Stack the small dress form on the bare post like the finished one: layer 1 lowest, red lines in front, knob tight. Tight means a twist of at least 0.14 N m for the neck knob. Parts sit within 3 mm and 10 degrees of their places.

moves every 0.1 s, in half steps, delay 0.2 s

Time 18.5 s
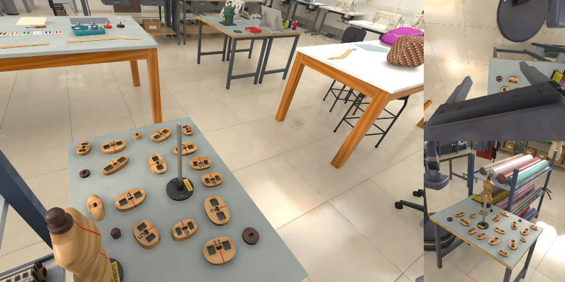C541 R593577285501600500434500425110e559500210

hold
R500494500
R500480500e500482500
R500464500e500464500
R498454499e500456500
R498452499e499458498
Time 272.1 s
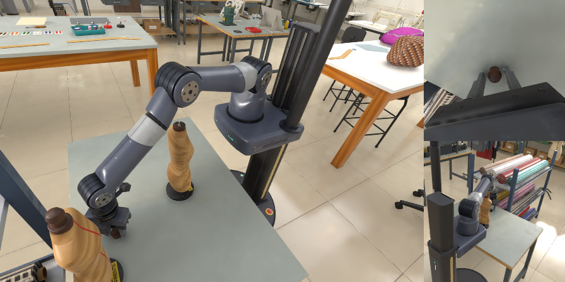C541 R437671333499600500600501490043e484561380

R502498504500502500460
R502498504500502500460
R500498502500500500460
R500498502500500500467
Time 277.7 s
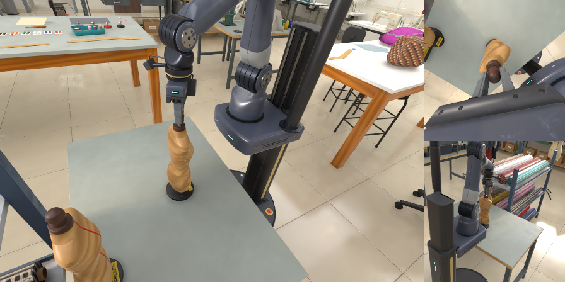C541 R484588381499600500505500600027e535486432

R500506502
hold
hold
R500504502500514500500
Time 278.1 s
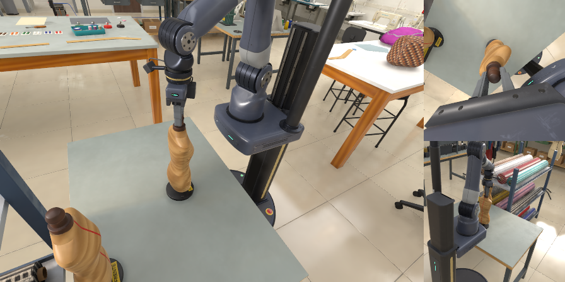C541 R484590381499600500505500600027e535486431

R500504502502534500500
R500504502500564500500
R500504502500590500500
R500504502502600500500
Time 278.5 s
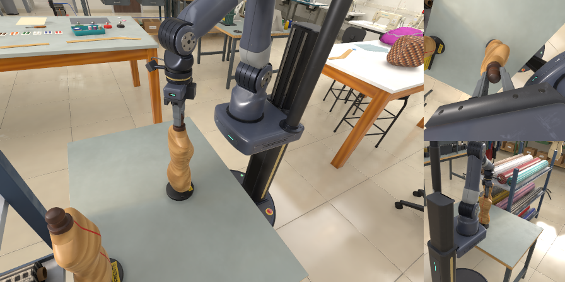C541 R484590381499600500523500597027e535486431

R500504502500604500500
R500504502500604500500
R500504502500604500500
R500504502500602500500
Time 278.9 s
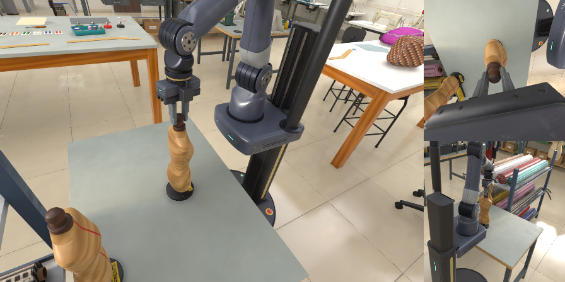C541 R484590381499600501583500555027e535486431

R500504502500602500500
R500504502500604500500
R500504502500604500500
R500504502500604500500
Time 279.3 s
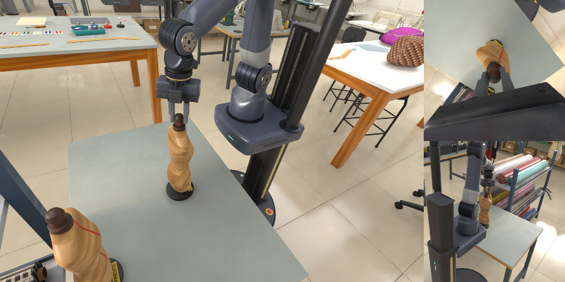C541 R484590381499600501598501482027e535486431

R500504502500602500500
R500504502500604500500
R500504502500604500500
R500504502500604500500
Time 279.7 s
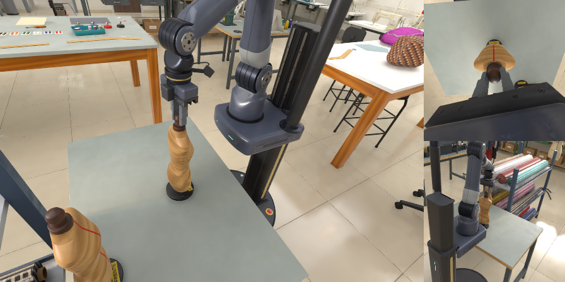C541 R484590381499600501558501419027e535486431

R500504502500604500500
R500504502500604500500
R500504502500604500500
R500504502500602500500
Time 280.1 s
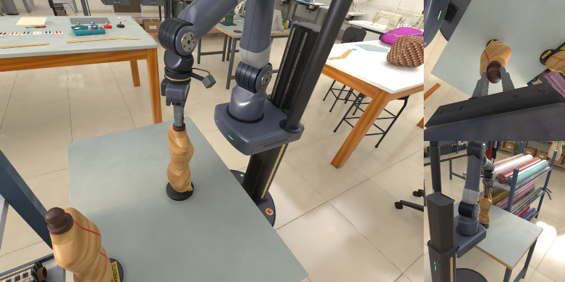C541 R484590381499600501484500401027e534486431

R500504502500604500500
R500504502500604500500
R500504502500604500500
R500504502500604500500
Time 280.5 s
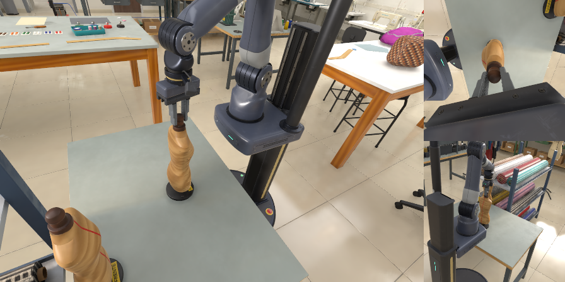C541 R484590381499600500420500440027e534486431

R500504502500604500500
R500504502500602500500
R500504502500596500500
R500504502500560500500
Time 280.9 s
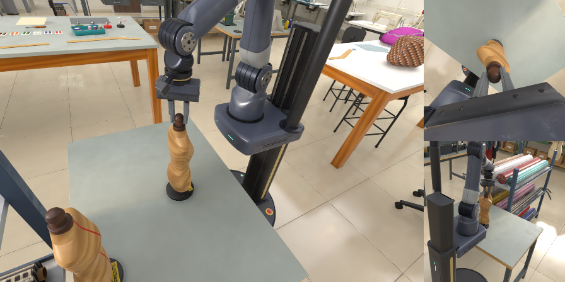C541 R484590381499600500401499514027e534486431

R500504502500524500500
hold
hold
R500500502
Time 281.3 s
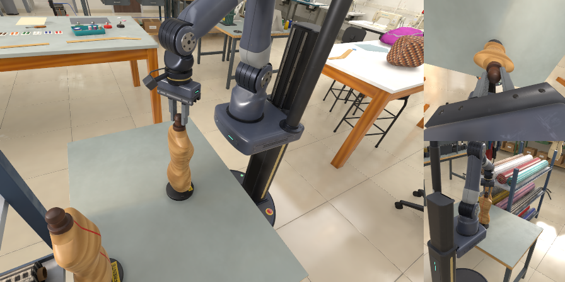C541 R484590381499600500412499548027e535486431

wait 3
R500502502500484500511
R500504502500464500500
R500502502500436500500
R500500502500410500500
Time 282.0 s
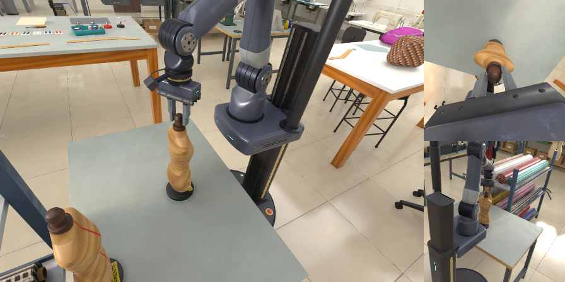C541 R484590381499600500409499540037e534486431

R500498502500396500500
R500498500500394500500
R500500500500396500500
R500500502500396500500
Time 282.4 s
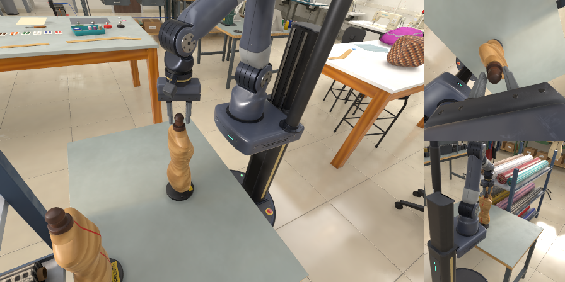C541 R484591381499600501403499474038e534486431

R500500502500396500500
R500500502500394500500
R500500502500394500500
R500498502500394498500
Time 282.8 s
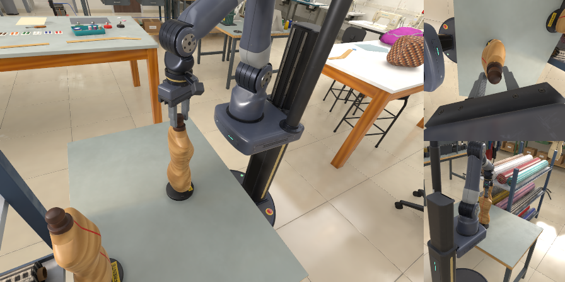C541 R484591381499600501451500413038e534486431

R500498502500394498500
R500500502500396500500
R500500502500394500500
R500500500500394500500
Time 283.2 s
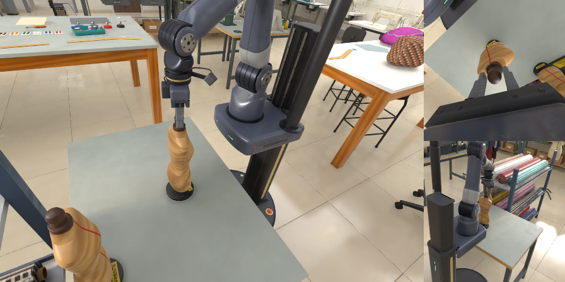C541 R484591381500600501528501404038e534486431

R500500500500396500500
R500498502500396500500
R500498502500394500500
R498500502500394500500
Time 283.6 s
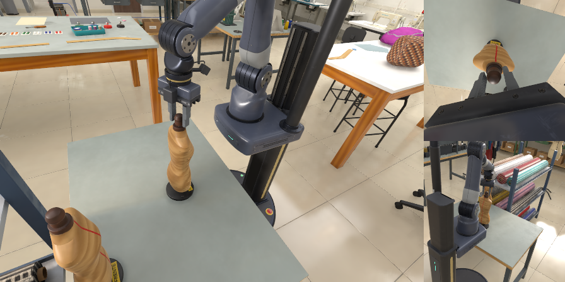C541 R484591381499600501588501453038e534486430

R500500502500396500500
R500500502500396500500
R500498502500396500500
R500498502500394500500
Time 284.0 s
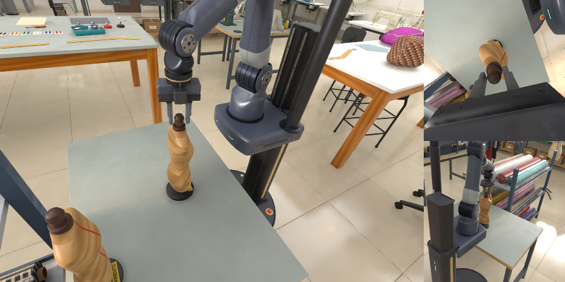C541 R484591381499600501595500530038e534486431

R500500502500394500500
R500500502500396500500
R500500500500394498500
R500498500500394498500
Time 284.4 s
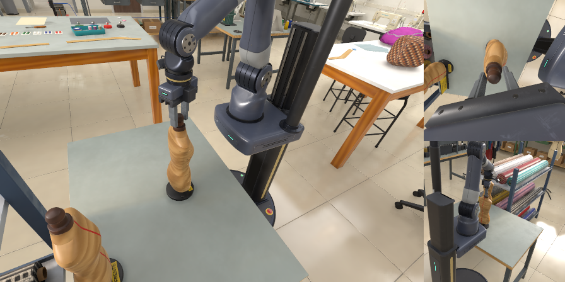C541 R484591381499600501545500589038e534486431

R500500502500396500500
R500500502498402500500
R500500502498438500500
R498498502500480500500
